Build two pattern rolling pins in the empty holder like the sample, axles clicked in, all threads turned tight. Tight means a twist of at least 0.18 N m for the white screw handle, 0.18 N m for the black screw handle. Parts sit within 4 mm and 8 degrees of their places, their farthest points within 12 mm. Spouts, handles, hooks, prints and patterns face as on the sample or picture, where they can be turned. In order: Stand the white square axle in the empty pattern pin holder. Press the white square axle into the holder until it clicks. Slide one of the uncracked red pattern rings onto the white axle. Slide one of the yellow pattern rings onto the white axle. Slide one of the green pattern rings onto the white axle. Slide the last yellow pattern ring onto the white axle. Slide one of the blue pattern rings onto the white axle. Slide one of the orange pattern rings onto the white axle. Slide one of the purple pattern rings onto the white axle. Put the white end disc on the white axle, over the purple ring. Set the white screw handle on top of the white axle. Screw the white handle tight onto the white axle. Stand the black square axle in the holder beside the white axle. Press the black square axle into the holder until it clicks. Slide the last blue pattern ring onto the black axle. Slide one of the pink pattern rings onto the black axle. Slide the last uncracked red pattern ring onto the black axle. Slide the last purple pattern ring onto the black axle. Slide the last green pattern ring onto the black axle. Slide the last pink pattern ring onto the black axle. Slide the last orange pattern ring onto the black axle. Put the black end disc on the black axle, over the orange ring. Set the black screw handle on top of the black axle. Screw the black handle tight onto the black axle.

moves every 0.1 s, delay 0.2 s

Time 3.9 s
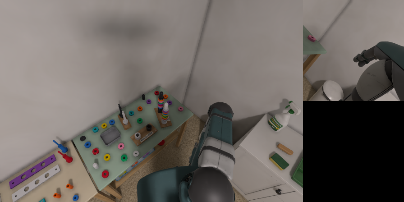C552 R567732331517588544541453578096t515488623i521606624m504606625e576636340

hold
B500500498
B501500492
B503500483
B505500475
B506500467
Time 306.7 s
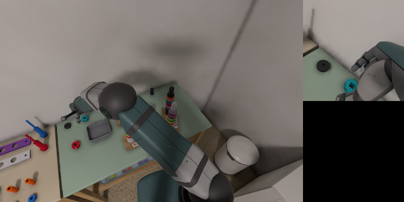C552 R394682362479597486441500581035t515512625i515581626m507544574e480576309

R500521500e500521500
R500519500e500519500
R500515500e501516499
R500511500e502514499
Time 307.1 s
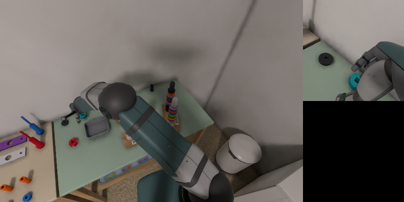C552 R394682362479597486441500581035t515512625i515581626m507544574e480577309

R501506500e501508499
R501502500
hold
hold
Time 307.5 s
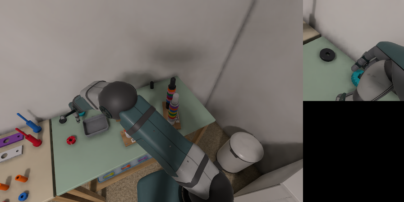C552 R394680362479597486441500581035t515512625i515581626m507544574e481575308

hold
hold
R494501500500499500500t500502500i500498500
R485502501500498499500t500506499i500494499m500500499
R473503502501496499500t500503500i500497500m499500500
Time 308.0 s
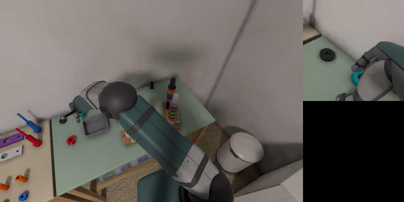C552 R393680362480597486441500581035t515513625i515581626m507544574e480576308

R462504503501495499500t500499500i500501500
R457505504501494498500m500500501
R458504503501494498500
R469503502501496500500
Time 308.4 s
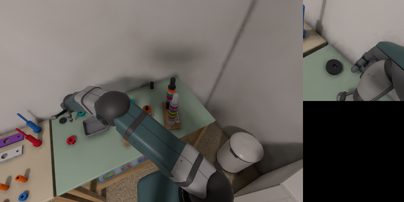C552 R378682363484598485435501576032t515514624i515579625m506544574e473590309

R481502501501498500500
R492500501
hold
hold
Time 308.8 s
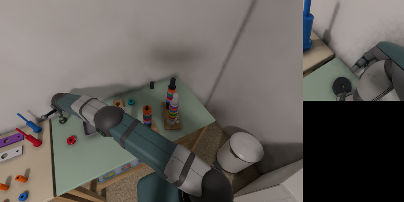C552 R369683364486598485432501573033t515513624i515580625m506544574e470603309

R500500500
R499501500
R500507500
R501514500
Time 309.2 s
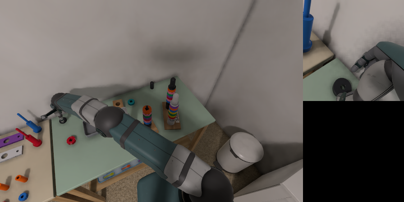C552 R368683364485598485432501574033t515513624i515580625m506544574e470604309

R501518500
R500517500
R500511500
hold
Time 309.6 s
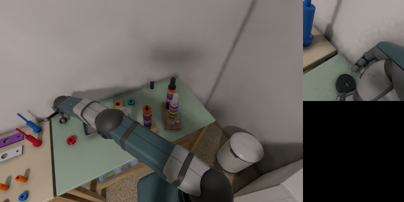C552 R369690364485598485432501574033t515513624i515580625m506544574e469608309

hold
Rt500506500i500495500
hold
hold
Rt500505500i500495500
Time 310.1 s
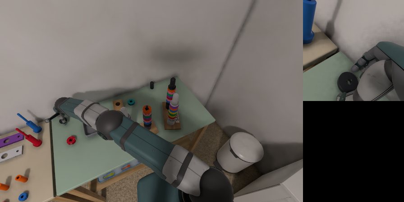C552 R368691364485598486432501574030t515515625i515578625m506544574e469609309

Ri500495500
Rt500504500
Rt500502500i500498500
Rt500506499i500494499m500500498
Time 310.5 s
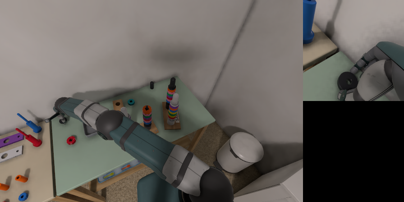C552 R369691364485598485432501574024t515519625i515573626m506544574e469609309

Rt500510498i501490498m500500497
Rt500510498i501490498m500500497
Rt500511498i501488498m500500497
Rm500500497
Ri501489498m500500497
Rm500500497
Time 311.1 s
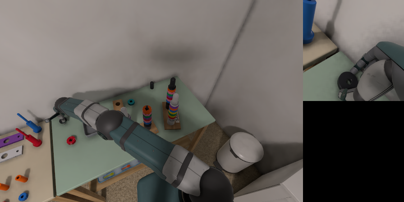C552 R369691364485598485432501574022t515521624i515572625m506544570e469609309

hold
R500500500m500500497
R501494500
R502486500t500509498i501491498m500500497
R510474500t501506499i501494499m500501498
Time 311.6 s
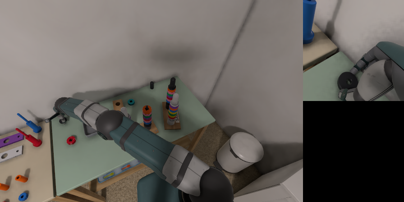C552 R369690364485598485432501574022t515521624i515572625m507544566e469608309

R521467500500501500500t500505499i500495499m500501500
R536468499500503500500
R548475499500504500500t500507499i500493499
R553479499500505500500t500506499i501494499m500500501
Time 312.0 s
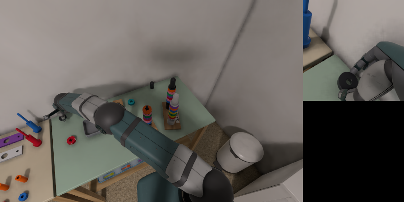C552 R375679364485598486433500575023t515520624i515572625m507545564e474588309

R554480499500505499500t500507499i501493499
R555481500500505499500t500508499i501492499
R555481500499505499500t500509499i501491499m500500499
R555481500499506499500t501510498i502490498m500500498
